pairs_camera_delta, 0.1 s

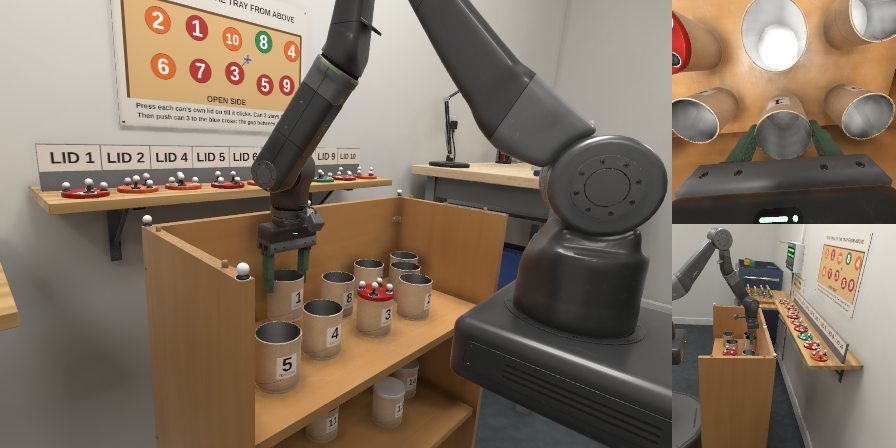R -101 114 781, -8 96 26, -72 12 -68, 70. Base. Camera 390, 4 -97 -22

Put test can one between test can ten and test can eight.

position x=-1 y=+23 z=+5 rotation rx=+0.1 ry=-0.1 rz=+0.2 grip=-6 | base forward=+0 left=+0 turn_left=+0.0
